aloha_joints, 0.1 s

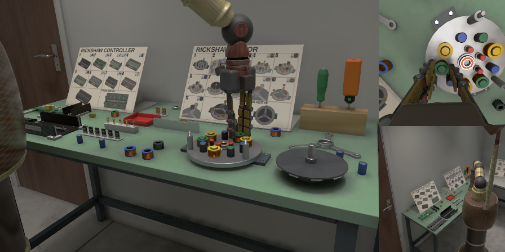R joints 92 70 20 41 -1 49 62, 1 -780 55, -1 0 -100, -44 90 0, 32. Torso joints 408. Base. Camera -817 -548 361, 94 -11 -32, -13 -99 -5
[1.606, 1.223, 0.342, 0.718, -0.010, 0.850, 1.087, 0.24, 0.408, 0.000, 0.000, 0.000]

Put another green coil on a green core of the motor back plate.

[1.606, 1.225, 0.342, 0.717, -0.010, 0.850, 1.087, 0.32, 0.408, 0.000, 0.000, 0.000]
